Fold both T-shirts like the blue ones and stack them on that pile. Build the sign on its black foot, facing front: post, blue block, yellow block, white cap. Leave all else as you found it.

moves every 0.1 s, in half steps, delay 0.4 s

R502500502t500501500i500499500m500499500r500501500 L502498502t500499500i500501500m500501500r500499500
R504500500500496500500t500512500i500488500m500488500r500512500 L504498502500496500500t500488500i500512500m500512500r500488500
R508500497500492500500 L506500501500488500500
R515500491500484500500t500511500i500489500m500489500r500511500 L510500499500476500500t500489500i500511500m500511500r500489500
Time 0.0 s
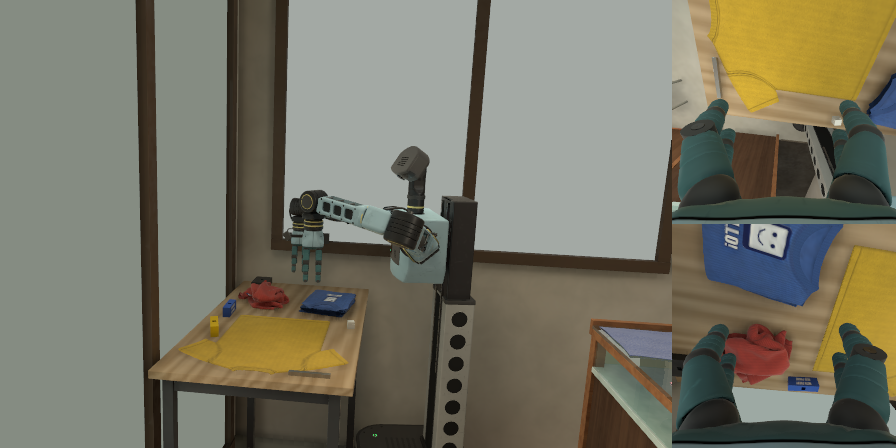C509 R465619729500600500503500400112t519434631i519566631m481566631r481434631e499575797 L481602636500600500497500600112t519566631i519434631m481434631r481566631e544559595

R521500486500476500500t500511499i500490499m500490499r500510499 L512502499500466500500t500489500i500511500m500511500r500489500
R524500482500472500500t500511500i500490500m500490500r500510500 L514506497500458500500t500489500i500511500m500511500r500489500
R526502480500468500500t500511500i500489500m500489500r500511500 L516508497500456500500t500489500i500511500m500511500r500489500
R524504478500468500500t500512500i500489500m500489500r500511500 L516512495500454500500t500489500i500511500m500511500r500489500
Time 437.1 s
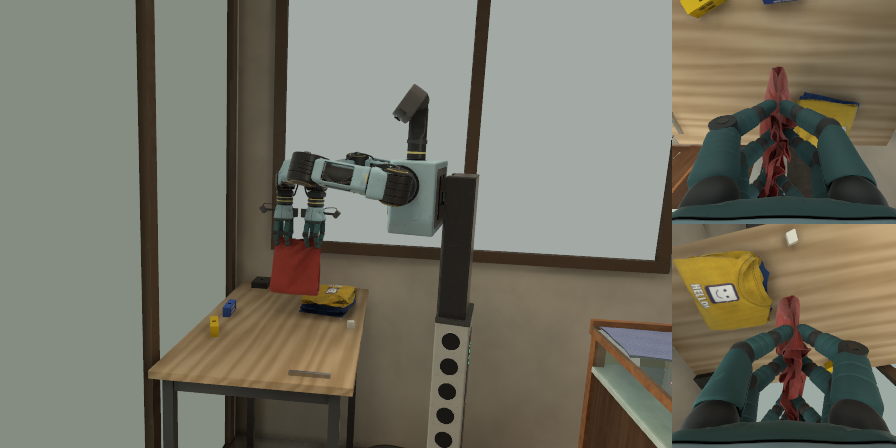C509 R479593702499600497472497404001t518503629i519519630m481518629r481501629e518525768 L452593708500600496514504599000t518501631i519486631m481487631r481504632e473523638

hold
hold
hold
hold
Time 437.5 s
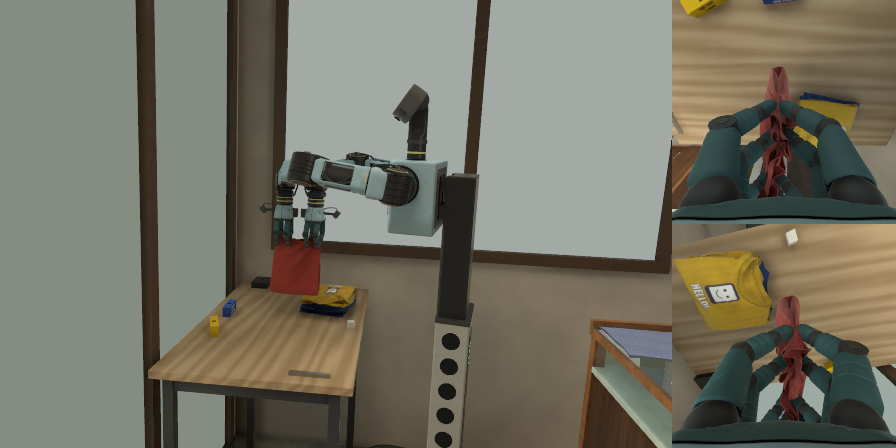C509 R479593702499600497472497404001t518503629i519519630m481518629r481501629e518525768 L452593708500600496514504599000t518501631i519486631m481487631r481504632e473523638

hold
hold
hold
hold
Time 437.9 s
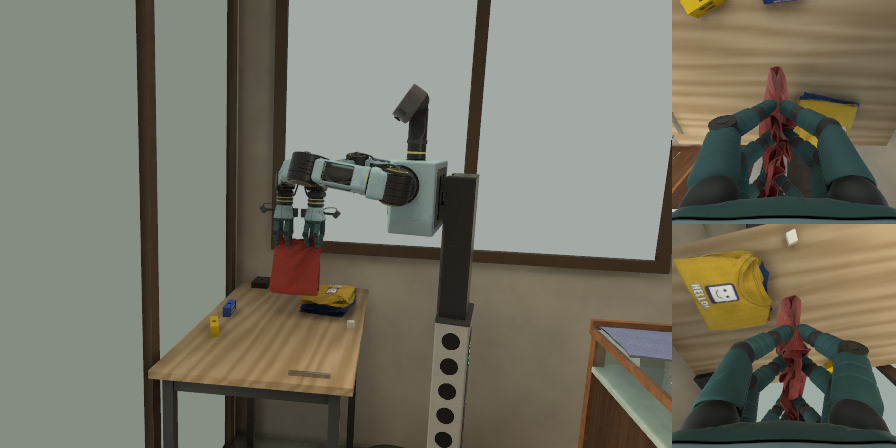C509 R479593702499600497472497404001t518503629i519519630m481518629r481501629e518525768 L452593708500600496514504599000t518501631i519486631m481487631r481504632e473523638

R512500505504500498500 L512498505504500500500
R521500514508500499500 L521498514508502499500
R532500525512500497500 L532498525512502497500
R541498534516498495500 L541500534516502495500
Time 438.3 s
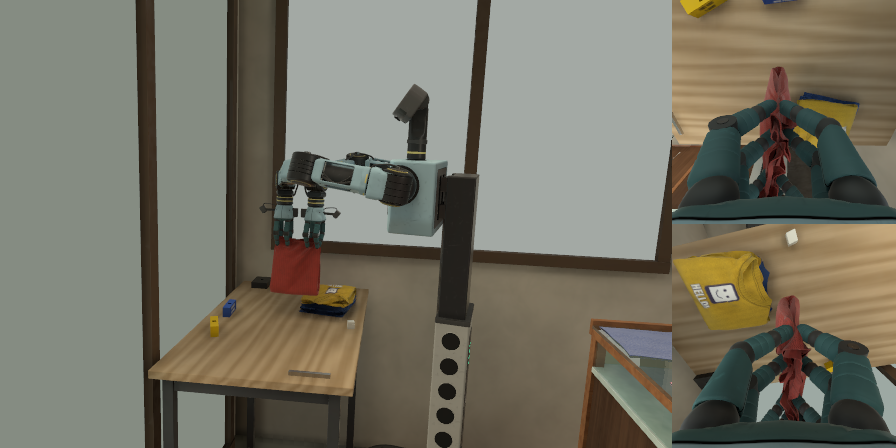C509 R479593702499600497472497404001t518503629i519519630m481518629r481501629e518525768 L452593708500600496514504599000t518501631i519486631m481487631r481504632e473523638

R547498540518498496500 L547500540518504496500
R550500544521498494500 L551500542520504496500
R550502546521498494500 L550500544522504496500
R548502546523498494500 L548500546522502496500m500536476
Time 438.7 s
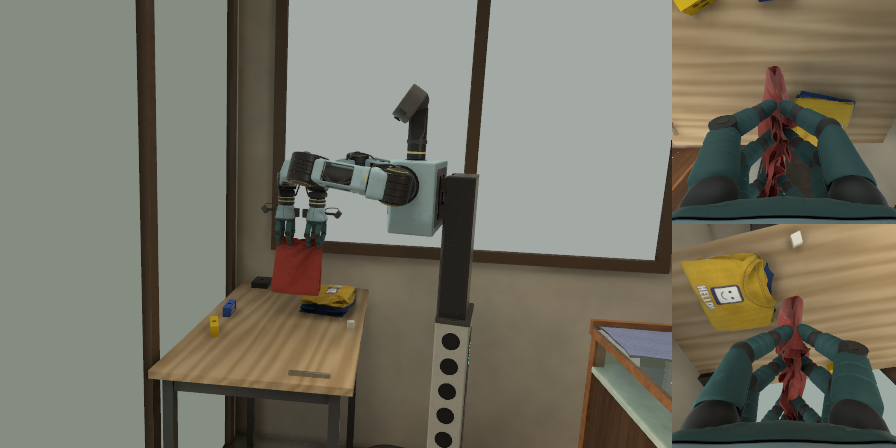C509 R482593704500600501472501404001t518502629i519519630m481518629r481501629e519524770 L454593711500600500515500599000t518501631i519486631m481487631r481504632e473524637

R546500546523498494500 L546502546522502496500
R546502548523498494500e511484509 L546502548523504494500
R546502548523498494500 L546502548523504494500
R544502550523498494500 L544502550523504494500
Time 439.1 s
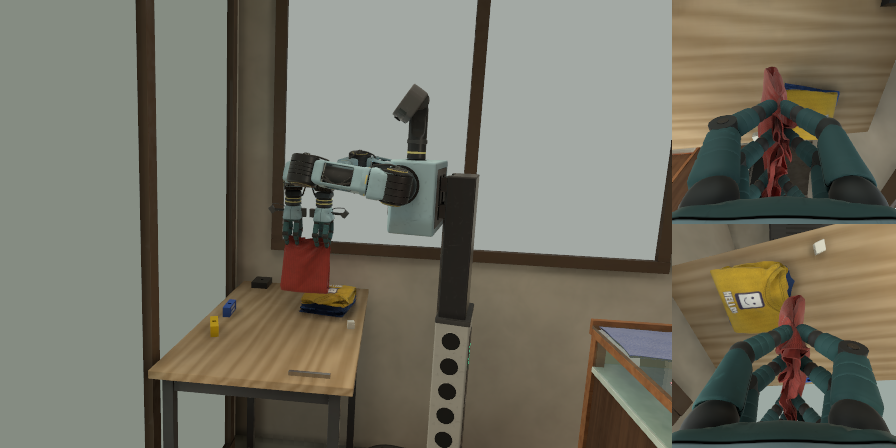C509 R489593711503599511474511404000t518502629i519519630m481518629r481501629e522522773 L462593718502599511517489598000t518501631i519486631m481487631r481504632e473525637

R544502550521500494500 L542502550522504496500
R542502552521500494500 L542502552522502496500
R540504552521500494500 L542504554520502496500
R540506554519498494500 L540504554520502496500
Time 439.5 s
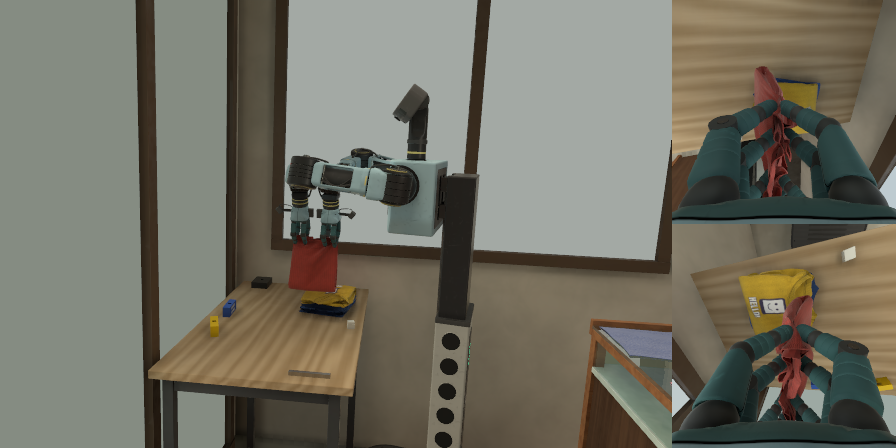C509 R496594719505597522475523406000t518502629i519519629m481518629r481500629e524520775 L468594726505597522518477596000t518501631i519486631m481487630r481504632e473527639

R538508553519498494500 L538508553518502498500
R538510553518500496500 L536510553518502498500
R536512553518500496500 L534512553518502498500
R533514555518500496500e519496518 L534512553518502498500
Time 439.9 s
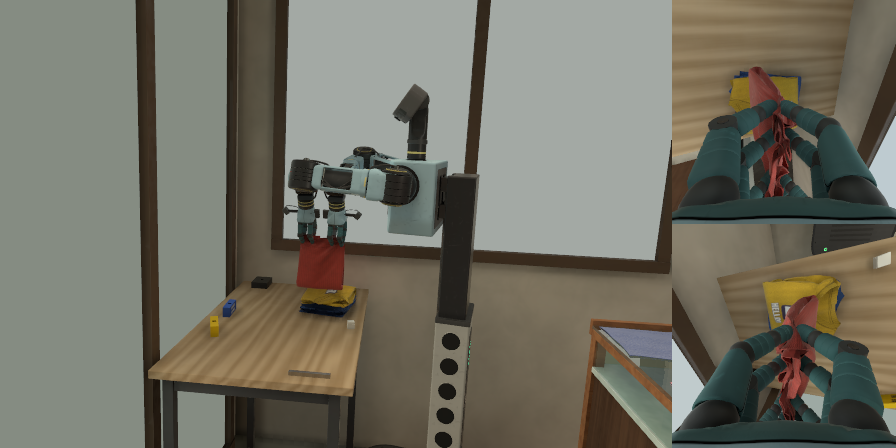C509 R502594728507594532476533409000t518502629i519519629m481518629r481500629e526519777 L474594734508594533518467592000t518501631i519486631m481487630r481504632e474529641

R533514555519500494500 L534514553518502496500
R531514555519500494500 L531514555518502498500
R531516555518498496500 L529516555518502498500
R527518555516498495500 L527516555518502498500
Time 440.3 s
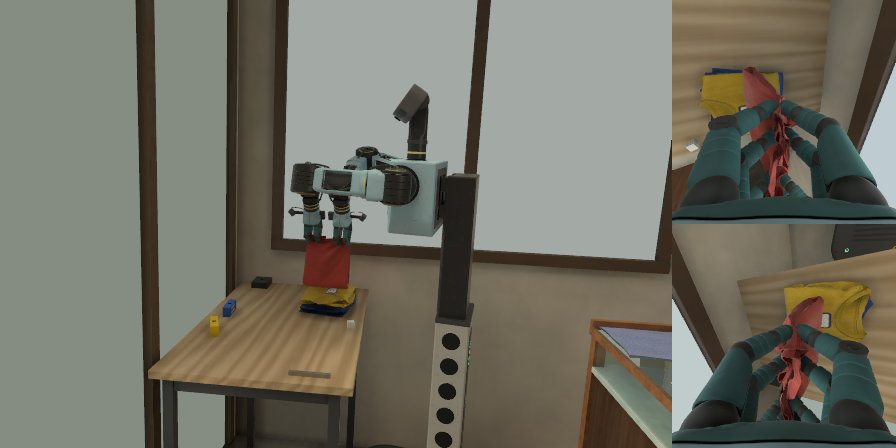C509 R508596737510591541478542412000t518502629i519519629m481518629r481500629e529519781 L479596743510591541519458589000t518501631i519486631m481487630r481505632e475533646

R526518552516498495500 L528518551516502497500
R524516548514500495500 L522516546516502497500
R519512540512500497500 L519514538514500497500
R516508529510500497500 L516510529
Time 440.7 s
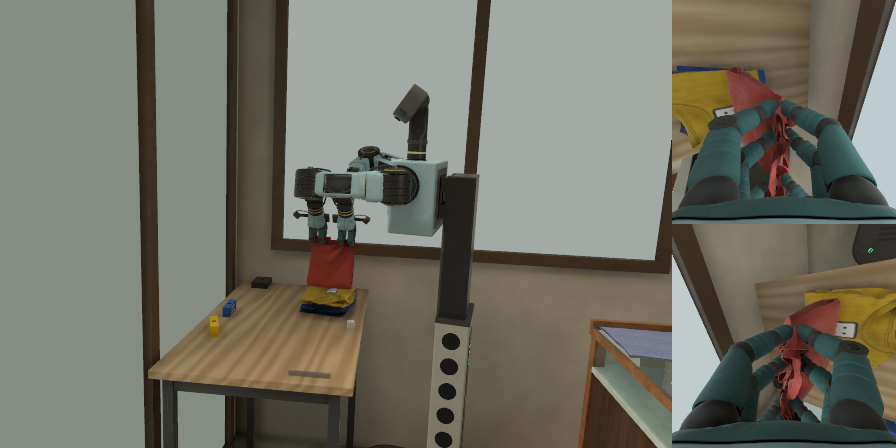C509 R512599746512586549479551416000t518502629i519519629m481518629r481500629e532519783 L484598752512586549519450584000t518501631i519486631m481488630r481505632e478537651

R511504517 L511506517508500499500
hold
hold
R502500498 L502498498
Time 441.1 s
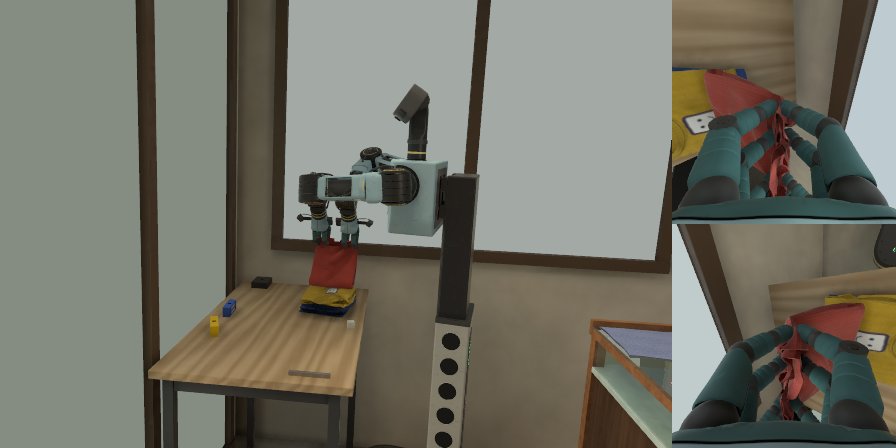C509 R515601754513582555481557420000t518502629i519519629m481518629r481500629e535521786 L487601760514582555519443580000t518501631i519486631m481488630r481505632e480541655

hold
hold
R502494496 L502494496
R500490496 L500490496
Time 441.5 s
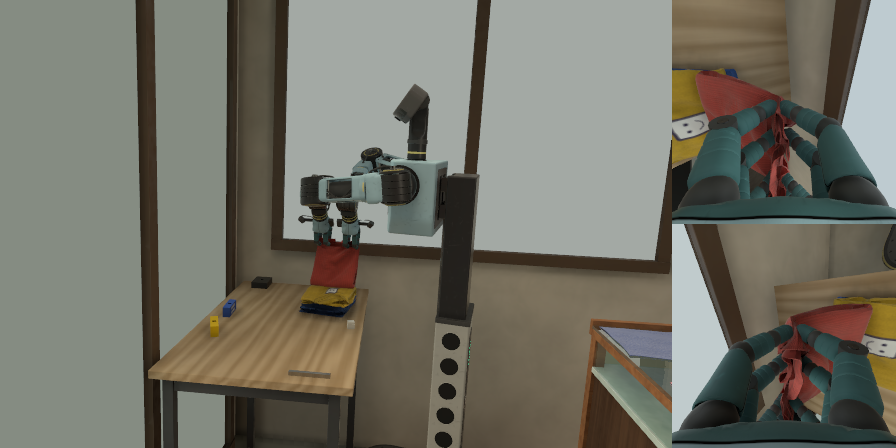C509 R516602756514581557481559421000t518502629i519519629m481518629r481500629e535521786 L488602762514581557519441579000t518501631i519486631m481488630r481505632e481542655

R500484496 L501484494
R500482496 L501480494500498502500
R501478494502498502500 L501478494
R501478494 L501476494
R501478494 L503476494
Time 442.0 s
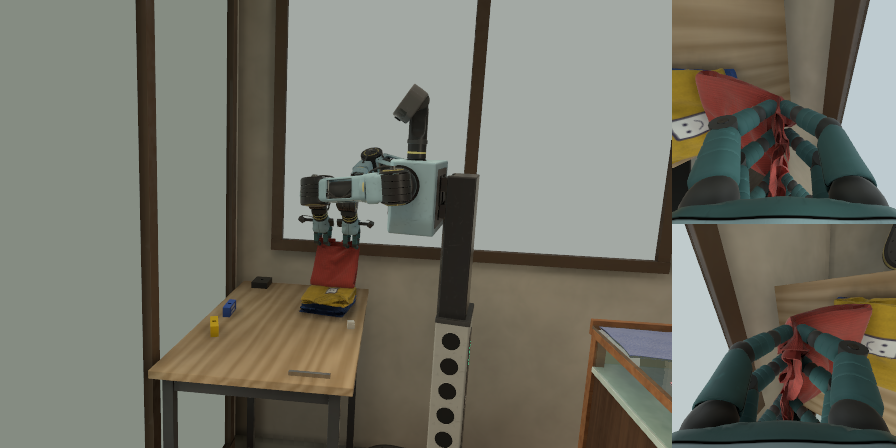C509 R516601756514581557481559421000t518502629i519519629m481518629r481500629e535520786 L488601762514581557519441579000t518501631i519486631m481488630r481505632e481541655

R502480496 L503478494
R502482496 L500482496
R502486496 L500486496
R500490496
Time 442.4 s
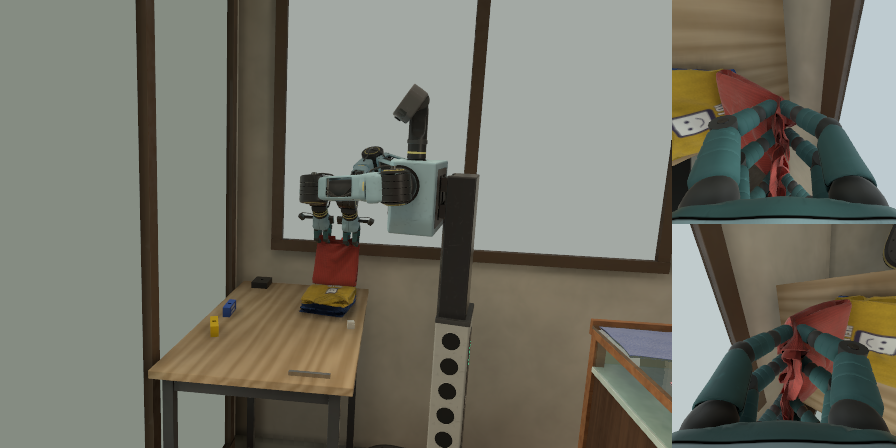C509 R516598755513581557482559421000t518502629i519519629m481518629r481500629e536519786 L488598762513581557518441579000t518501631i519486631m481488630r481505632e480539654

hold
hold
hold
hold
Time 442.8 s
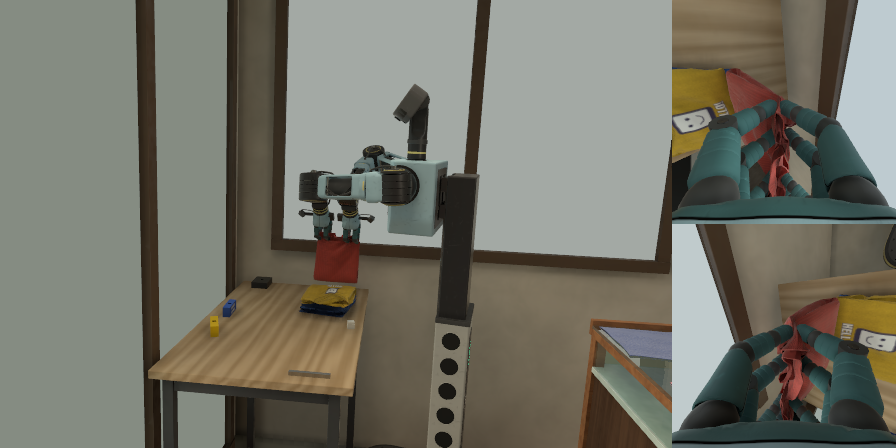C509 R516596755512581558482559421000t518502629i519519629m481518629r481500629e537518786 L488595761513581557518441579000t518501631i519486631m481488630r481505632e480538654

hold
hold
hold
hold
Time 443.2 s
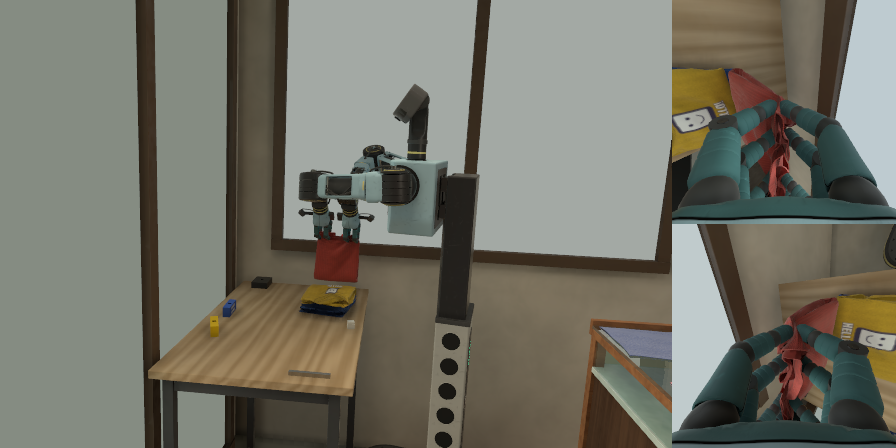C509 R516595755513581558482559421000t518502629i519519629m481518629r481500629e537518786 L488595761513581557518441579000t518501631i519486631m481488630r481505632e480538654

hold
hold
hold
hold
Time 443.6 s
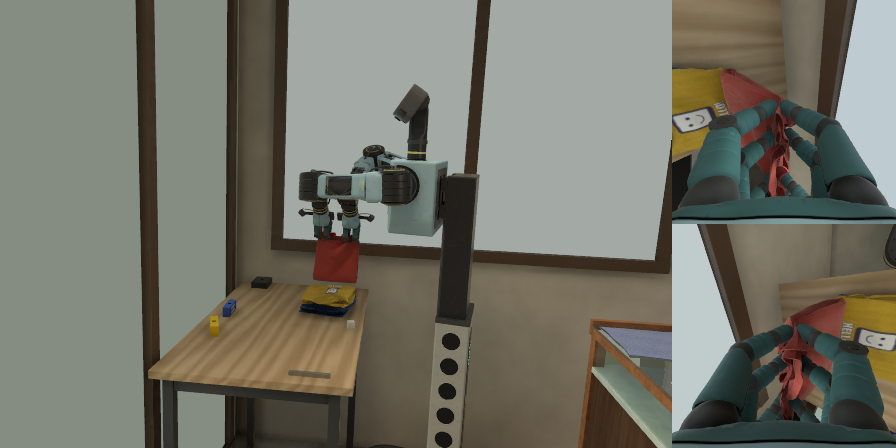C509 R516595755513581558482559421000t518502629i519519629m481518629r481500629e537518786 L488595761513581557518441579000t518501631i519486631m481488630r481505632e480538654

hold
hold
hold
hold
